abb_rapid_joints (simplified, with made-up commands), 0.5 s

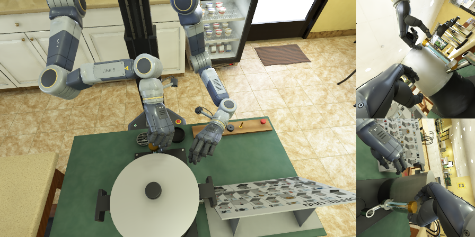R joints -1 66 -74 83 19 -88 28, 542 60 282, 30 -40 -87, 81 59 0, 25, tips 15 19 125, 15 74 125, 6 44 71, -10 40 61, -22 40 55. L joints 70 16 -61 77 107 -49 -107, 566 193 187, 69 -39 -61, -41 48 -78, 35, tips 15 -21 124, 24 -71 126, 7 -72 125, -10 -40 66, -21 -39 60. Torso joints 649. Base. Camera 830 113 807, -59 4 -81, 10 100 -2
T_ROB_R: MoveAbsJ [-1.1,65.7,-74.0,83.4,18.7,-87.9,28.2], v10, fine, tool0;
T_ROB_R: g_MoveTo 24.9;
T_ROB_R: Set_thumb [14.6,19.0,124.7];
T_ROB_R: Set_index [14.6,74.0,125.4];
T_ROB_R: Set_middle [6.1,43.8,71.1];
T_ROB_R: Set_ring [-9.9,40.0,61.4];
T_ROB_R: Set_little [-22.0,39.6,55.4];
T_ROB_L: MoveAbsJ [70.1,15.7,-60.6,76.6,107.2,-49.0,-106.6], v10, fine, tool0;
T_ROB_L: g_MoveTo 35.2;
T_ROB_L: Set_thumb [14.9,-21.4,124.3];
T_ROB_L: Set_index [23.6,-71.4,125.6];
T_ROB_L: Set_middle [6.5,-71.9,124.7];
T_ROB_L: Set_ring [-10.2,-40.2,65.9];
T_ROB_L: Set_little [-21.1,-39.4,59.7];
Set_torso [648.7];
Set_base [0.0,0.0,0.0];

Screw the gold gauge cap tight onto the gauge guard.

T_ROB_R: MoveAbsJ [18.4,65.8,-77.8,90.7,47.7,-58.3,-19.7], v200, fine, tool0;
T_ROB_R: g_MoveTo 23.7;
T_ROB_R: Set_thumb [14.8,19.1,124.7];
T_ROB_R: Set_index [14.6,73.1,125.3];
T_ROB_R: Set_middle [6.2,43.6,73.9];
T_ROB_R: Set_ring [-9.9,39.3,65.6];
T_ROB_R: Set_little [-21.5,39.5,59.2];
T_ROB_L: MoveAbsJ [70.1,15.8,-60.5,76.5,107.3,-49.0,-106.6], v10, fine, tool0;
T_ROB_L: g_MoveTo 35.6;
T_ROB_L: Set_thumb [15.1,-21.4,124.2];
T_ROB_L: Set_middle [6.6,-71.8,124.8];
T_ROB_L: Set_ring [-10.3,-40.3,65.1];
T_ROB_L: Set_little [-21.5,-39.3,59.1];
Set_base [0.0,-0.1,0.0];
